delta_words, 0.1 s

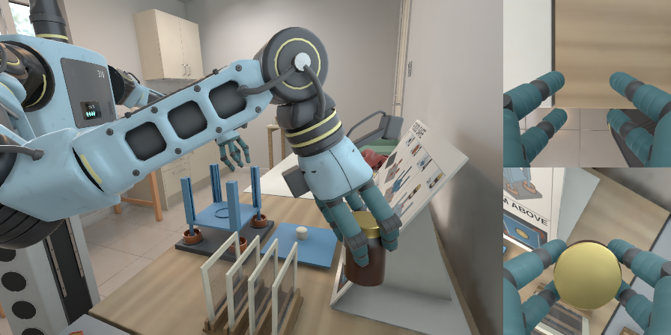R 128 177 291, 41 91 3, 8 -1 -100, 32, tips 19 -24 130, 19 24 131, -19 25 131, -19 -25 130. L -54 219 869, 36 92 -15, -41 1 -91, 36, tips 19 26 131, 19 -26 131, -19 -26 131, -19 26 131. Base. Camera 349, -2 26 96, 100 6 0

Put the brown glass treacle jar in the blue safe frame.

R left 46 up 38 away 46 ccw 5 tipleft 1 close 15t499514496i500479493m500479493r500521493 L right 0 open 1i500500500m500500500r500500500 B500500500
